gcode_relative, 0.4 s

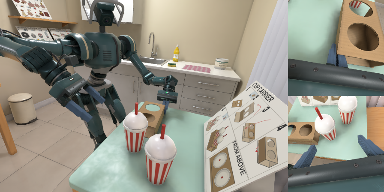R 480 -470 186, 67 35 -65, 48 -88 1, 109. L 564 -91 36, 21 -79 -58, -97 -25 -1, 2. Base. Camera 821 -746 416, -47 79 -40, 84 53 7

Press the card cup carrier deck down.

T1 G91 G1 X6.9 Y13.0 Z-4.8
T2 G91 G1 X-0.6 Y0.4 Z0.4 A-0.2 B-0.1 C-0.1 S22.2
